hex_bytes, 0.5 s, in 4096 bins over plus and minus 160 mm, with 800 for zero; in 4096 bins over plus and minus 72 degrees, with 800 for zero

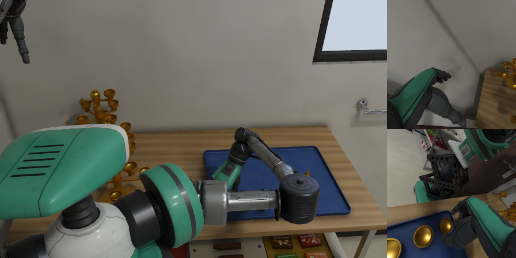R 118 910 867, 0 100 0, -68 0 -73, 35, tips 15 12 124, 15 82 125, 6 43 74, -10 40 66, -21 39 60. L -440 380 861, -9 99 8, 75 12 -65, 96, tips 15 12 123, 21 -106 124, 4 -106 125, -13 -107 122, -28 -104 102. Base. Camera 967, 1 58 81, 100 -1 0

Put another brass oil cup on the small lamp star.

7FE8048D5800800800EC780C8FF7DC81C7087DC8007FE7DB8008007DA7FB7FF7EF800800800800800800000800800800800800800800800800800800800800800800800800800
